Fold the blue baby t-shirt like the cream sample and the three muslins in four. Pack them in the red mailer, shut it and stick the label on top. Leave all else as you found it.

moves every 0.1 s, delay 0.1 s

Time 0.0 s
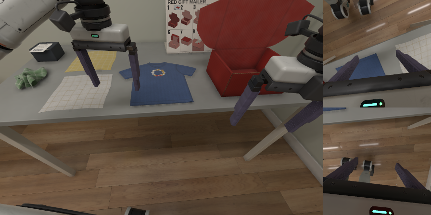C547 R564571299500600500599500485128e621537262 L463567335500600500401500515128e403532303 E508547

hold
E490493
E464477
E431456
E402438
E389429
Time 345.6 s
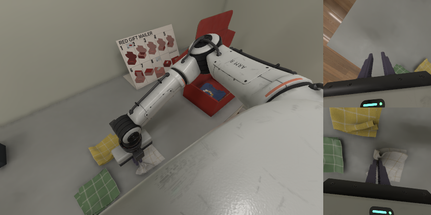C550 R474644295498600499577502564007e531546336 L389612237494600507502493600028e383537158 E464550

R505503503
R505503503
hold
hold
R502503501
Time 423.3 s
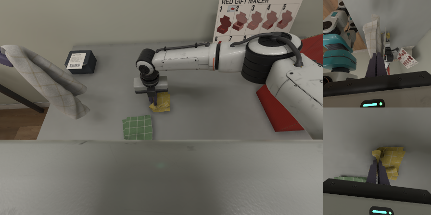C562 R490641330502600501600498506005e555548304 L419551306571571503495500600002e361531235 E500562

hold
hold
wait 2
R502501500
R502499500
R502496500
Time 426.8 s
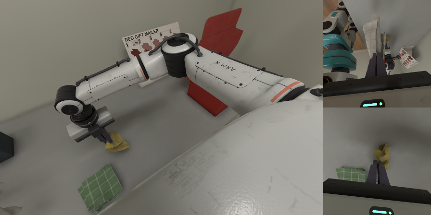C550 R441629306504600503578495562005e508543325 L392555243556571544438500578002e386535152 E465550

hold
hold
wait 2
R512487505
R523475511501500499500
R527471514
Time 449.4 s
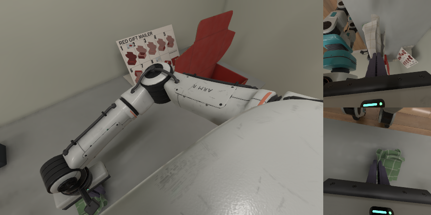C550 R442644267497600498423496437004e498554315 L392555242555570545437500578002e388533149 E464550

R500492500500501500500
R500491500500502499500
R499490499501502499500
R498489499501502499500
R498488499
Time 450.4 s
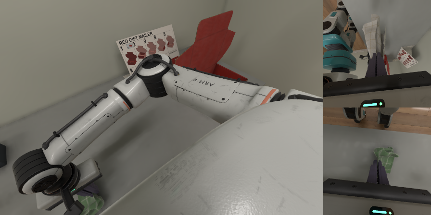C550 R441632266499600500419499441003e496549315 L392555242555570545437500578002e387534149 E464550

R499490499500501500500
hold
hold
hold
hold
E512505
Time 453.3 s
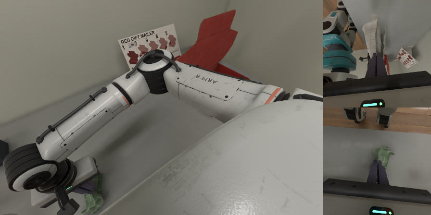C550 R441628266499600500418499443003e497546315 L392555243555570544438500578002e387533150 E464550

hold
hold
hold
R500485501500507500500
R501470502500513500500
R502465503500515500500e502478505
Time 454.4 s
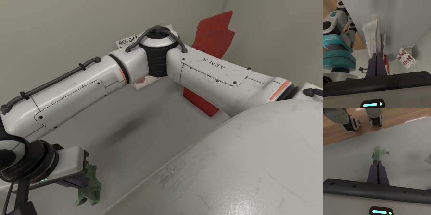C550 R442607268499600500404499474003e498536319 L392555242555570545437500578002e388533149 E464550

R506482507500516500500
R507485508500517499500
R510487509500518499500
R512487511501518500500
R514487514501518500500
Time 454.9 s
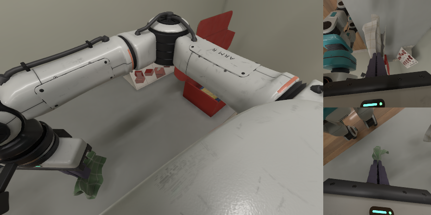C550 R447598273500600501400499505003e502531322 L392555242555570545437500578002e388533149 E464550

R515488514501518499500
R517489516501518499500
R519490518501517499500e521490512
R520490519500517499500
R521491519500518499500
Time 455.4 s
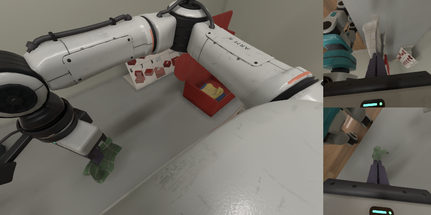C550 R456591281500600502407499538003e512526328 L392555242555570545437500578002e388533149 E464550

R522491520501518500500
R523492521501518500500
R524492522501518499500 L500500500
R525493523500518499500
R525493523500518499500
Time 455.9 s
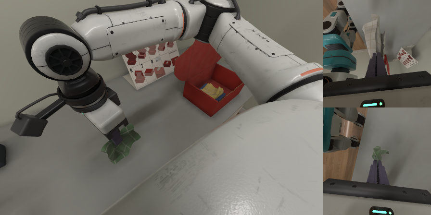C550 R469587293501600503426499567003e527524335 L392555242555570545437500578002e387534149 E464550

R525494523501518499500e532493506
R525494523501518499500e533494505
R525494523501518499500
R525495523501517499500
R524496524501517499500
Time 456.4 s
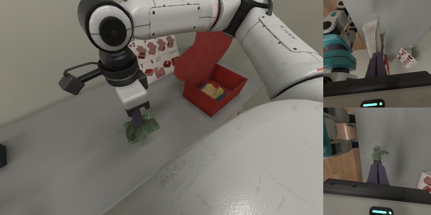C550 R482584305503600503452499588003e545522338 L392555242555570545437500578002e388533149 E464550

R525496524502518500500
R525496525502518500500
R526496526503518499500
R525496525503517499500
R516497516502510500500
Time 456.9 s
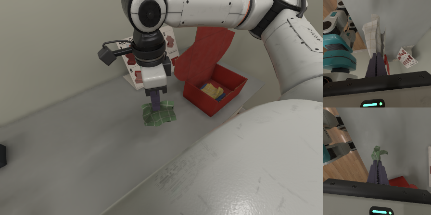C550 R497581320505600506487495599003e566523337 L392555242555570545437500578002e388533149 E464550

hold
hold
R499501499500500499500
hold
R500500500
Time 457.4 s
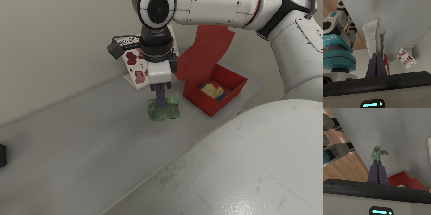C550 R499581322505600506489494599003e568523336 L392555242555570545437500578002e388534149 E464550

R504499505500503500500
R516498517502510500500
R526497527503516500500e529500492
R530496530503518500500e531500490
R529496531503518500500
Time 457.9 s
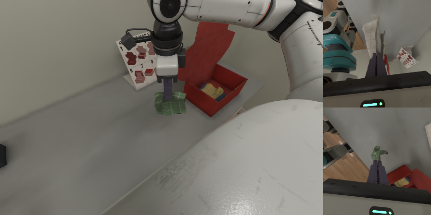C550 R506580330506600508506492599003e574524335 L392555242555570545437500578002e388534149 E464550

R529497532503517499500
R530497532503517499500
R531498532503518500500
R530498531503518500500
R530498530503518499500
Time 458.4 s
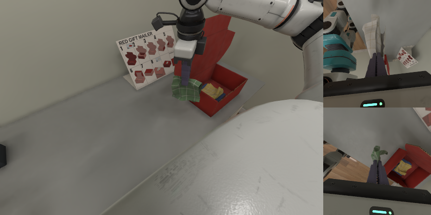C550 R523579347509599510539488591003e589527329 L392555242555570545437500578002e388533149 E464550

R529499530503518499500
R529499529503518499500
R529499528503515499500
R529500528503509499500
R529500529503505499500
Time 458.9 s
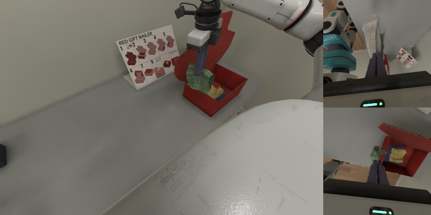C550 R539578363513599511564483575003e596529325 L392555242555570545437500578002e388533149 E464550

R530500530503504499500
R531501531503503498500e507499494
R532501531503503498500
R532500531503503498500
R531500529503503498500
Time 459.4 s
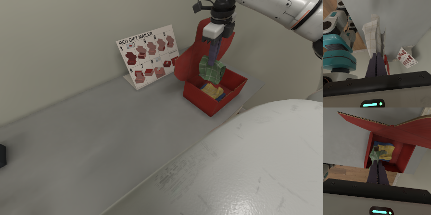C550 R556578379516598514569479570003e600530322 L392555242555570545437500578002e388534149 E464550

R530500529503503498500
R528501527503503499500
R526501525503503499500
R524501522503504498500
R520501519503504498500
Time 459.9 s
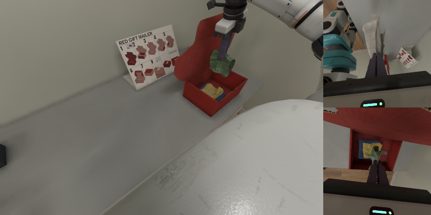C550 R571579394519597516572475565003e600530322 L392555242555570545437500578002e388534149 E464550

R516501516503503498500
R513502513502502498500
R511505509
R509509508502501499500
R508515507
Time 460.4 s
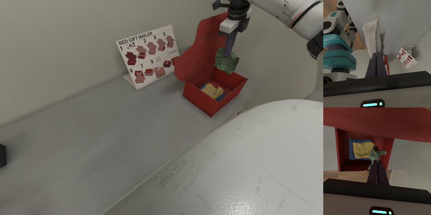C550 R579581401522596518574471561003e598530323 L392555242555570545437500578002e388534149 E464550

R507520506501500499500
R507524505
R505526504501500499500
R503528502
R502524501501500499500
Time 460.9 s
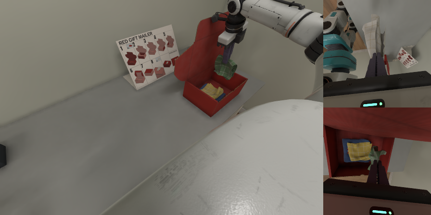C550 R583594404525595520573468560003e599534323 L392555242555570545437500578002e388534149 E464550

R501512501e501499499 Le500500499
R500503500
R499499500
hold
hold
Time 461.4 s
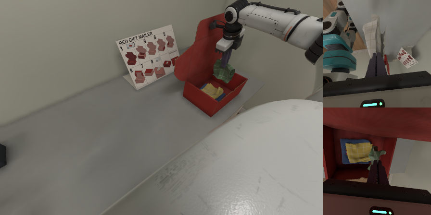C550 R583598404525595521573468560003e599533323 L392555242555570545437500578002e388534149 E464550

hold
hold
hold
hold
hold
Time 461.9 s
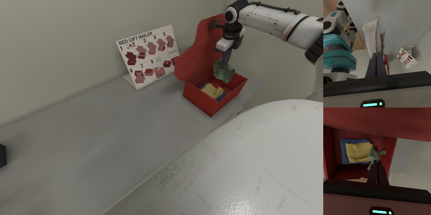C550 R583598404525595521573468560003e599533323 L392555242555570545437500578002e388534149 E464550

hold
hold
hold
hold
hold
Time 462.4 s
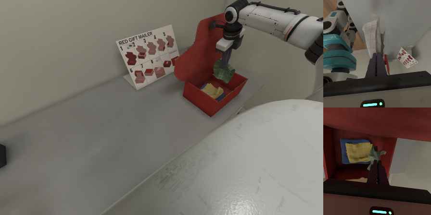C550 R583598404525595521573468560003e599533323 L392555242555570545437500578002e388534149 E464550

hold
hold
R506511504
R511521509501500499500
R511524509
R509522507
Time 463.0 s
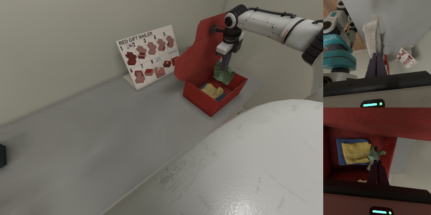C550 R586603407526594521573467560003e598534323 L392555242555570545437500578002e387534149 E464550

R507519505501500499500
R505517504502500499500
R503515503
R502512501501500499500
R499509499
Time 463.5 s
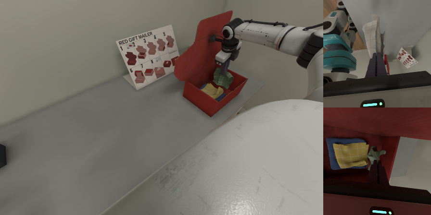C550 R589613409527594523573465559003e597537324 L392555242555570545437500578002e387534149 E464550

R496507497
R493505495
R491504493
R490504491
R490505491
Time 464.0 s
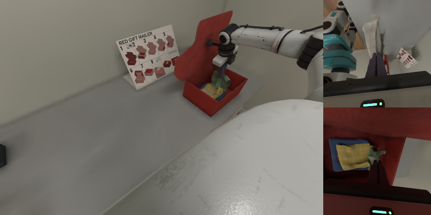C550 R586617406527593523572464559003e597537324 L392555242555570545437500578002e388534149 E464550

R491507492
R491509493
R491511493
R491512493
R492512493
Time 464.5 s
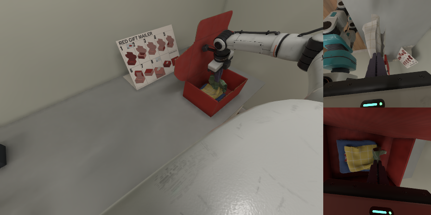C550 R581621402528593523572464559003e598538323 L392555242555570545437500578002e388534149 E464550

R491511492
R491510492500500501500
R491511493499500501500
R491511493
R491510492e498497502
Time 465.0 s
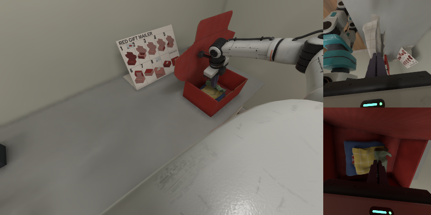C550 R576627398527594522572465559003e597540324 L392555242555570545437500578002e387534149 E464550

R491509492500500501500e498498502
R491508494
R494506495
hold
hold
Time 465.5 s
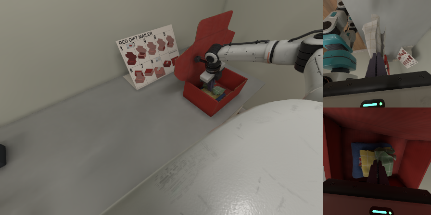C550 R572631395526594522573466559003e596539324 L392555242555570545437500578002e387534149 E464550

hold
R500500500499500501514
R499500499498500502500
R498500498497500503500
R497500497497500504520
R496500497496500505500
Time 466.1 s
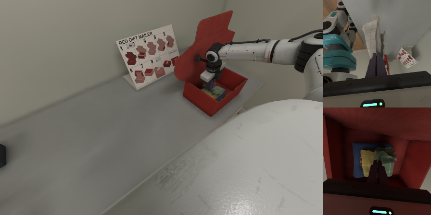C550 R571631394523596519574471561011e597539324 L392555242555570545437500578002e387534149 E464550

R495500497496500505507
R494500496496500505500
R493500495496500505507
R494500494496500505500
R493500494496500504500
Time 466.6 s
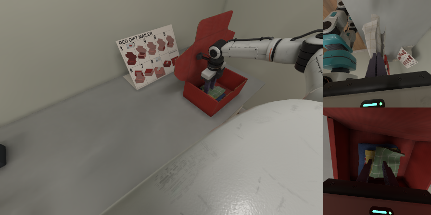C550 R568631392514598512576481562036e597539324 L392555242555570545437500578002e387534149 E464550

R493501494496500504500
R491501493497500504497
R490501491497500504500
R489501490497500503495
R490501491497500503505
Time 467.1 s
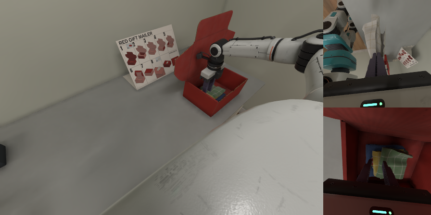C550 R564632389506600506577491563036e597540324 L392555242555570545437500578002e387534149 E464550

R490501493497500504500
R493501495497500504500
R495500496497500504500
R497496498
R499492499
